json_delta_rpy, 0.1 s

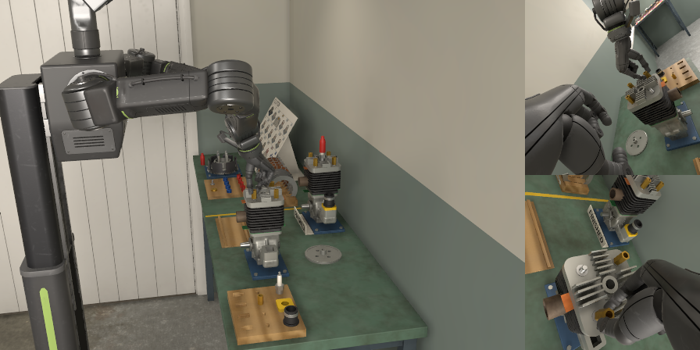R 452 -26 236, -22 -12 -97, 83 51 -25, 3, tips 12 28 104, 13 49 106, 6 38 53, -8 35 48, -18 35 43. L 447 228 313, 12 -29 -95, -35 88 -31, 18, tips 14 -18 90, 14 -60 91, 5 -36 62, -8 -34 55, -18 -32 50. Base. Camera 230 -1392 776, 17 93 -34, 98 -18 -2

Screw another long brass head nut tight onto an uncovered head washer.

{"right": {"position": {"x": 0.8, "y": -0.1, "z": -0.7}, "rotation": {"roll": -0.2, "pitch": -0.3, "yaw": -12.1}, "grip": 0.00}, "left": {"grip": 0.23}}
